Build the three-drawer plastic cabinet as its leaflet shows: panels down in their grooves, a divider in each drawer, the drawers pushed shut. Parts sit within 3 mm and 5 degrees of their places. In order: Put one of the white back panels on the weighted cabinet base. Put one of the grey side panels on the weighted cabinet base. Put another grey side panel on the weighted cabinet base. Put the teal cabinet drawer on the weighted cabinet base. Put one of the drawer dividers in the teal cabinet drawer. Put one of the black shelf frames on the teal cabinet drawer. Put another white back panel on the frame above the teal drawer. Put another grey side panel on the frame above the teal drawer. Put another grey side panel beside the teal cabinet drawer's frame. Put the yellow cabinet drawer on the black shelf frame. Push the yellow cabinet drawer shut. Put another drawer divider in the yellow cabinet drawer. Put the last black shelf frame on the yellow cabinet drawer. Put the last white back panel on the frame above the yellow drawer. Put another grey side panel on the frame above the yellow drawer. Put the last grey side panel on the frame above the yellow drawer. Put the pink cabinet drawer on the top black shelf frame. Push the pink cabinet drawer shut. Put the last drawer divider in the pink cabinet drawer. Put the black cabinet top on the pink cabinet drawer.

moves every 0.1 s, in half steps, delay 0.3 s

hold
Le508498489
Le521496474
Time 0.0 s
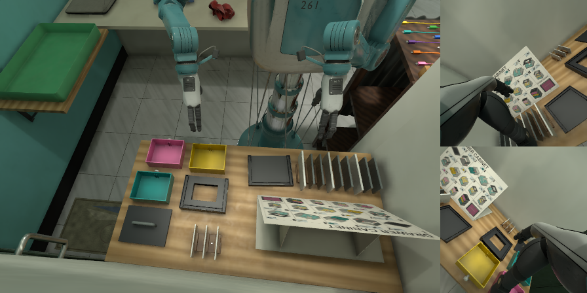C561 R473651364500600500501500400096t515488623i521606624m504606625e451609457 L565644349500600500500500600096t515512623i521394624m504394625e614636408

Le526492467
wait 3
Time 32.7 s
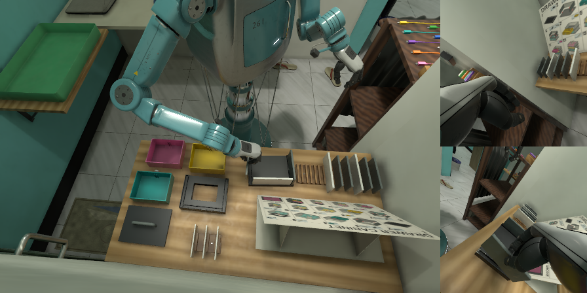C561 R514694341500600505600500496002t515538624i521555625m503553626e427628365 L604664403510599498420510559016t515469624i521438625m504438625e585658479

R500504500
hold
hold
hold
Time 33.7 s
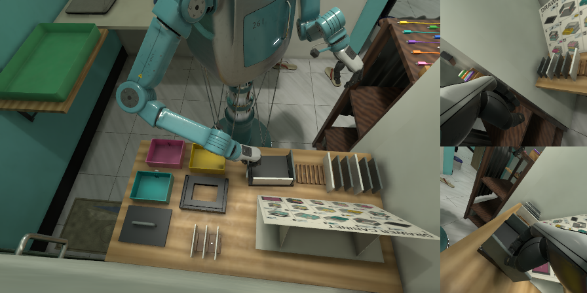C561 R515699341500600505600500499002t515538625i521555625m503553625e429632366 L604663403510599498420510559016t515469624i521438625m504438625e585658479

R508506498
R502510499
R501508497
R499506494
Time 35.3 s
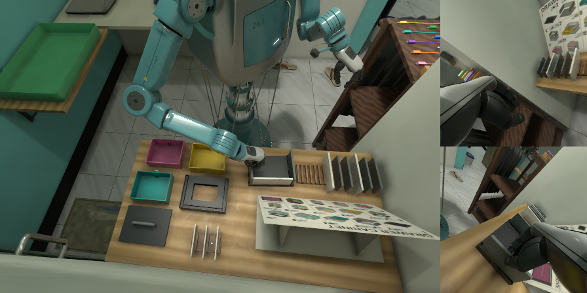C561 R518702340498600496600503508002t515537625i521555625m504553625e433634366 L604664403510599498420510559016t515469624i521438625m504438625e585658479

R500492500
R498482501
R497482499502500499500
R496488500504500498500
R494494501506502499500
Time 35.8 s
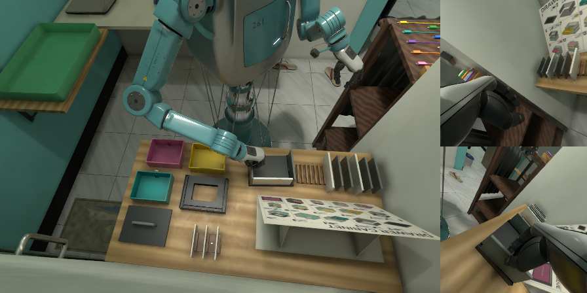C561 R518702340498600497600502508002t515537625i521555625m504553625e433634366 L604664403510599498420510559016t515469624i521438625m504438625e585658479

R494496501506502499500
R493498499506502499500
R491498500508500498500
R492498502508500498500
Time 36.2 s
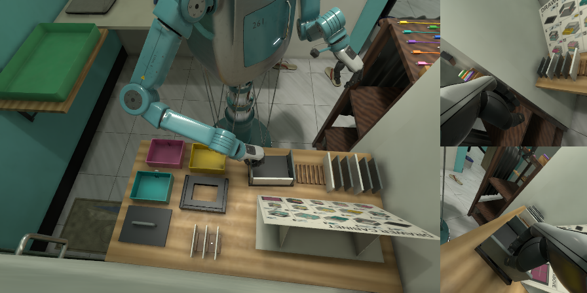C561 R517699341499600499600501507002t515537625i521555625m504553625e431632365 L604663403510599498420510559016t515469624i521438625m504438625e585658479

R494498501506502499500
R496500500
hold
hold
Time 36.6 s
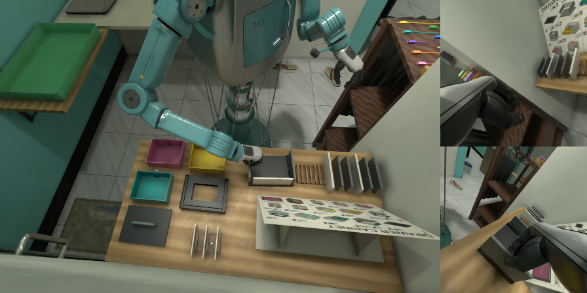C561 R516699341500600504600500507002t515537625i521555625m504553625e430631365 L604663403510599498420510559016t515469624i521438625m504438625e585658479

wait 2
R503502501
R506504499
R510506497
R513506498
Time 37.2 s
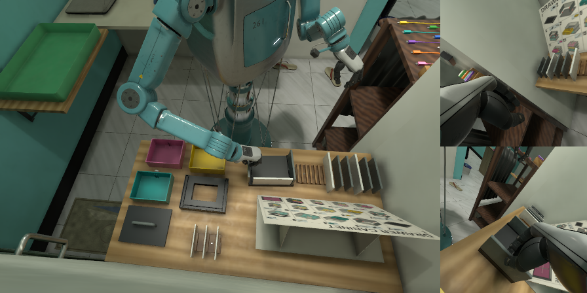C561 R515699341500600506600500506002t515537625i521555625m504553625e430631365 L604664403510599498420510559016t515469624i521438625m504438625e585658479

R511506499
R504508500501502502500
R501510497
R499508494500500500500
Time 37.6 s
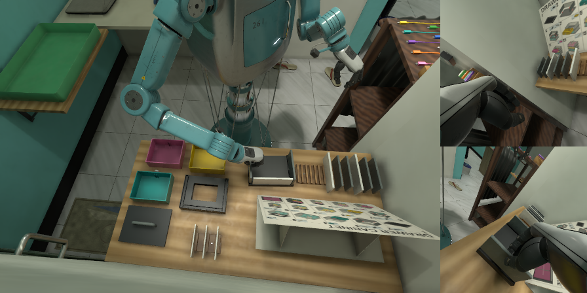C561 R517700341500600506600500506002t515537625i521555625m504553625e432633365 L604664403510599498420510559016t515469624i521438625m504438625e585658479

R499504494
R499504498496500500500
R500506504491500500500
R499506507491500500500
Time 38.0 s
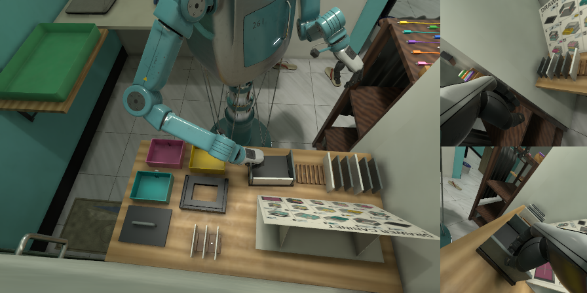C561 R518702340499600506600500505002t515537625i521555625m504553625e433634365 L604664403510599498420510559016t515469624i521438625m504438625e585658479

R501506506493500499500
R500506504
R501506502
hold
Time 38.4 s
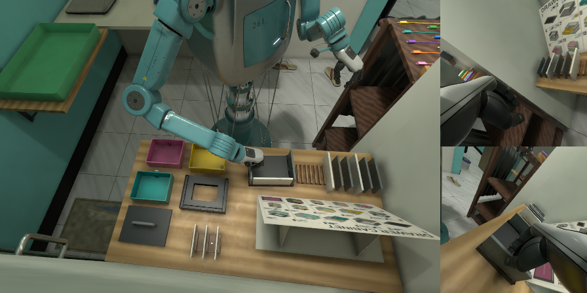C561 R518703341500600501600500505002t515537625i521555625m504553625e433634366 L604663403510599498420510559016t515469624i521438625m504438625e585658479

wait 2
Rt500510497i500495498m500495497
Rt500502499i500499499m500499499
Rt500499500i500501500m500501500
Rt500499500i500501500m500501500
Rt500498500i500502500m500502500
Rt500498500i500503500m500503500
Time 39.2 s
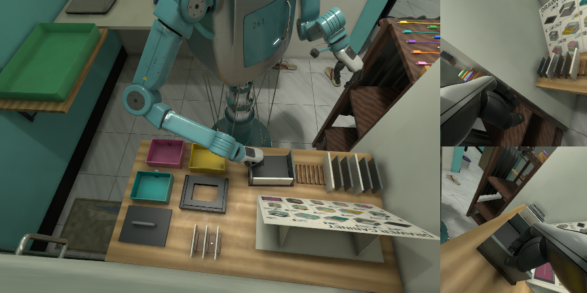C561 R518703341500600500600500505003t515537625i522555625m503554625e432634366 L604664403510599498420510559016t515469624i521438625m504438625e585658479

Rt500494500i500506500m500507500
Rt500496499
hold
Rt500500499
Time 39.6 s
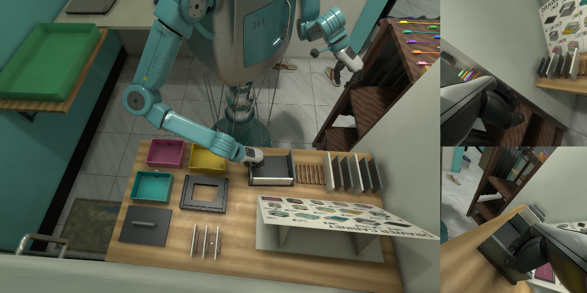C561 R518704341500600500600500505008t515534625i521558625m504557625e432634366 L604664403510599498420510559016t515469624i521438625m504438625e585658479

Rt500501500
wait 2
R500488500
R500476500
R500470500
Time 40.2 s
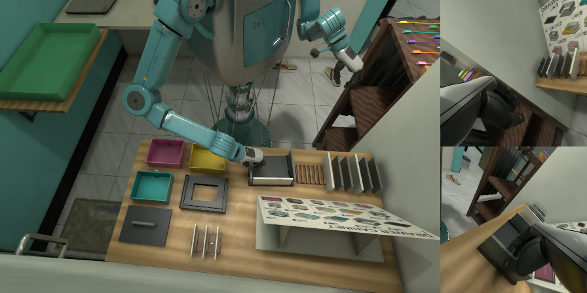C561 R518704341500600500600500505016t515531624i521562625m504562625e433634366 L604663403510599498420510559016t515469624i521438625m504438625e585658479

R497468499501502502500t500497500i500503500m501504500
R490460498500510500500t500491500i500509500m501509500
R480456494500518500500t500486500i500514500m500514500
R464466491500526500500t500482500i500517500m500517500
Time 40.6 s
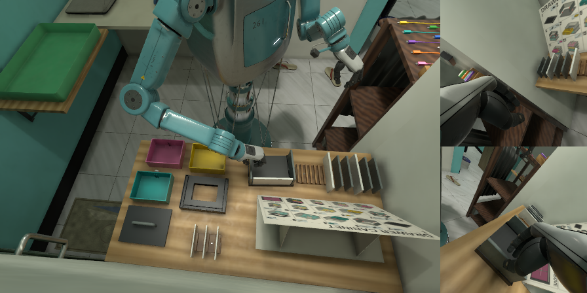C561 R518699341500600500600500505016t515532624i521562625m504562625e431633365 L604663403510599498420510559016t515469624i521438625m504438625e585658479

R450480484500532500500t500481500i500518500m500518500
R439492480499536498500t500481500i500518500m500518500
R435498480499536498500t500481500i500518500m500518500
R432504479499536498500t500484500i499513501m500515500
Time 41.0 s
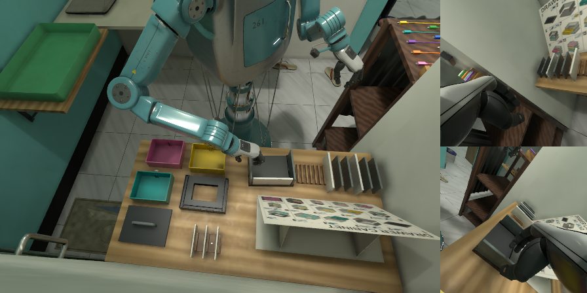C561 R512691339499600500600501490047t515516624i522578625m504578625e425626365 L604664403510599498420510559016t515469624i521438625m504438625e585658479

R432508479500536500500i499508500
R432512479500538500500i500504500e467494547
R432512479498538501500
R433510481498538501500m500501500
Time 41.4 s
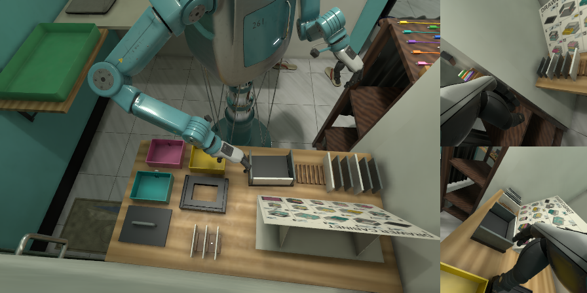C561 R498691335501600500593499464091t515494625i521599626m504599625e415617369 L604664403510599498420510559016t515469624i521438625m504438625e585658479

R433510481498538501500
R433510481498538501500
R433510481498538501500
R432508484498538501500
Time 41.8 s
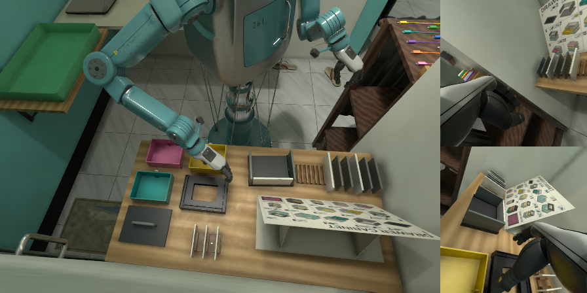C561 R484693331501600499580499440095t515492624i521602625m504602625e409617380 L604664403510599498420510559016t515469624i521438625m504438625e585658479

R430508485500538500500
R429506486501536502500
R426504485501536502500
R422504486500538500500
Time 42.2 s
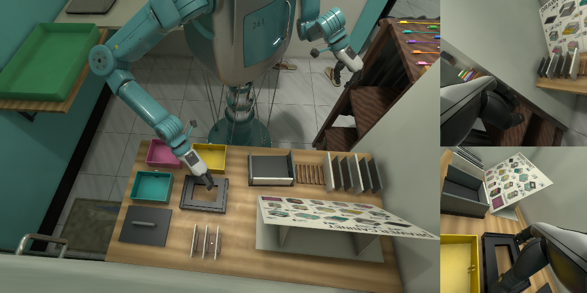C561 R470695327501600498560498420095t515492624i521602626m504602625e407621394 L604664403510599498420510559016t515469624i521438625m504438625e585658479

R419502488500538500500
R413500491500538500500
R410500492501538502500
R408502493501536502500
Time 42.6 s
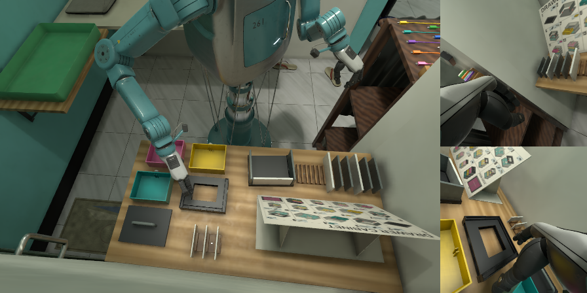C561 R454696324501600499536499407095t515492624i521602626m504602625e407624404 L604664403510599498420510559016t515469624i521438625m504438625e585658479

R409508495503536501500
R423518497502532499500
R442526499500528500500
R466532499501520502500
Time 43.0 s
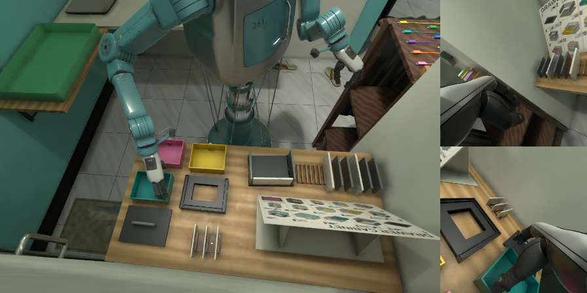C561 R434696323500600500510500400095t515492624i521602626m504602625e407625411 L604663403510599498420510559016t515469624i521438625m504438625e585658479

R484532499501512502500
R495520498
R500508500
hold
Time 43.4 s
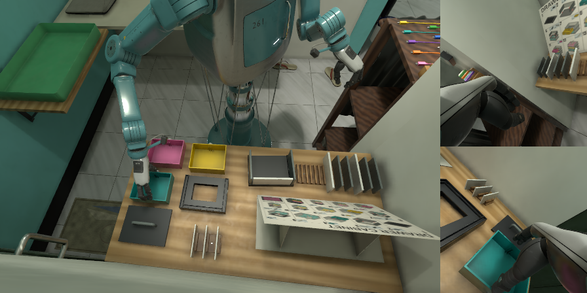C561 R424702323500600501492501400095t515492624i521602626m504602625e410629414 L604663403510599498420510559016t515469624i521438625m504438625e585658479

hold
R500500500
hold
hold
Rt500499500i500502499
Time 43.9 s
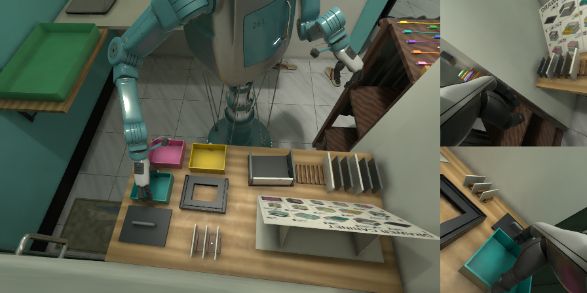C561 R423703323500600501491501400095t515492624i521602626m504602625e411630413 L604664403510599498420510559016t515469624i521438625m504438625e585658479

Rt500492497i500509496m500505498
Rt500483492i500518491m500515493
Rt501477486i500527483m500520489
Rt500479486i500522485m500520488
Rt499487489i500514488m500513490
Rt497494494i500506493m500510492
Rt499498498
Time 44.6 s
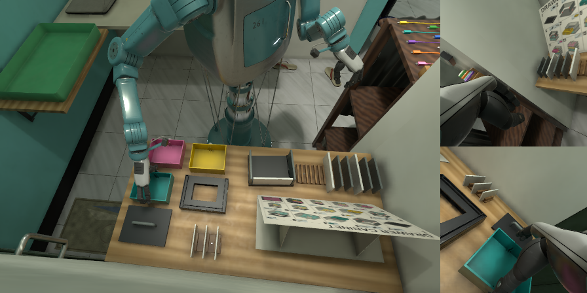C561 R423703323500600501491501400096t515473615i521621617m504618618e411630413 L604664403510599498420510559016t515469624i521438625m504438625e585658479

Rt499499499m500503498
R500508500t502505505i500492507m500494506
R502522499t502511508i500489509m500489509
R502532499497500499500t502504504i500495504m500495504
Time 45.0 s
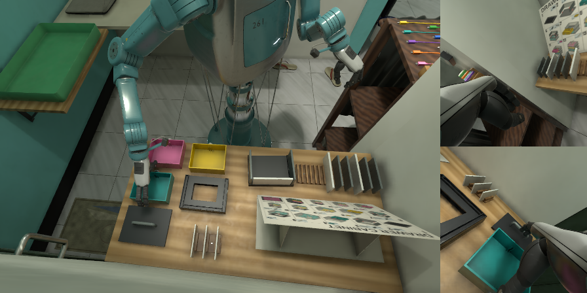C561 R423703323500600501491501400096t513464607i521630607m504630608e411630413 L604664403510599498420510559016t515469624i521438625m504438625e585658479

R503532501t501503502i500494504m500494504
R501522502i500496503m500495503
R500510500t500501501i500496503m500496504
Rt500502501i500496503m500496503
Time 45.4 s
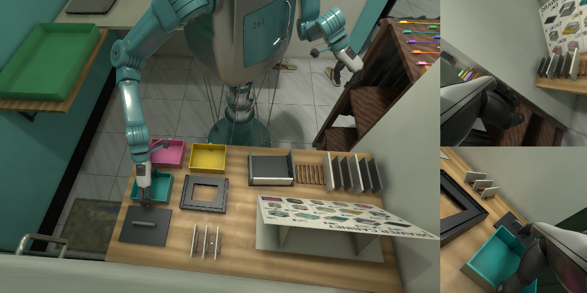C561 R424708322500600500491500400096t515471613i521622614m504622615e413632413 L604664403510599498420510559016t515469624i521438625m504438625e585658479

Rt500503502i500496503m500496503
Rt500504502i500496503m500495503
Rt500505503i500495503m500495503
Rt500505503i500495503m500495503
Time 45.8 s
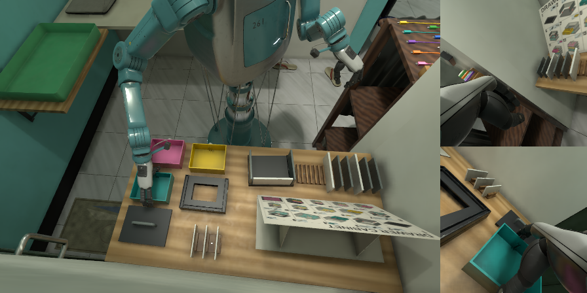C561 R424710323500600500491500400096t516472614i521617617m504617619e414634413 L604663403510599498420510559016t515469624i521438625m504438625e585658479

Rt500504503i500495503m500495503
Rt500504503i500495503m500495503
Rt500504502i500500499m500495502
R498500501i500501499m500495501
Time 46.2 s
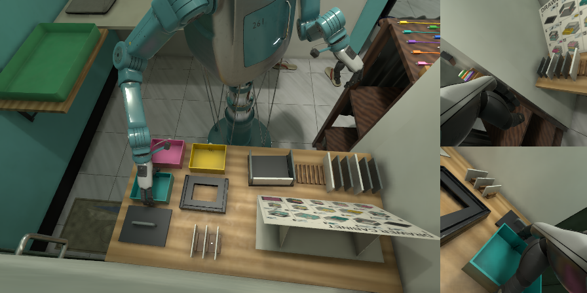C561 R424710322500600500491500400096t515478617i521612621m504611623e414634413 L604664403510599498420510559016t515469624i521438625m504438625e585658479

Rt500498499m500495501
Rt500504501i500498501m500499500
Rt499511504i500493503m500497501
Rt500520506i500488504m500496501
